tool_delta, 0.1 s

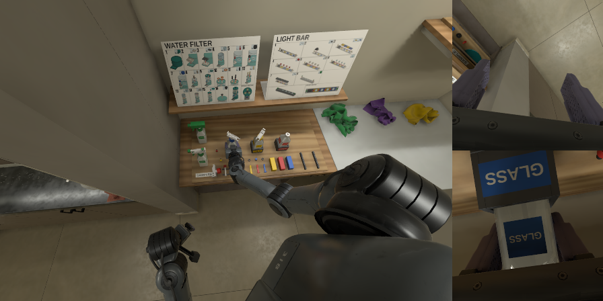R 35 941 491, -9 51 86, -99 0 -10, 59. L -173 737 -35, 0 100 0, -64 0 -77, 94. Base. Head -50 65. Camera 1885, 0 90 43, 100 0 0

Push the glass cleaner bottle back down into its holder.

R497500499500499500513 L500499500 B500500500
